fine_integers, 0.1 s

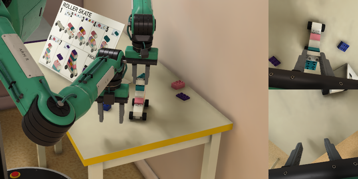R 417 -128 71, 1 1 -100, 100 -1 1, 54. L 496 50 129, 0 1 -100, -100 1 1, 31. Base. Camera 585 -1294 799, -7 88 -47, 100 10 3
41666,-12755,7135,22348,22023,245,5443,49607,5004,12891,-22039,22335,170,3075,0,0,0

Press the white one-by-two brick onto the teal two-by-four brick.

41651,-12754,7132,22342,22018,224,5444,49573,5065,11791,-22042,22344,205,20,-12,3,-2
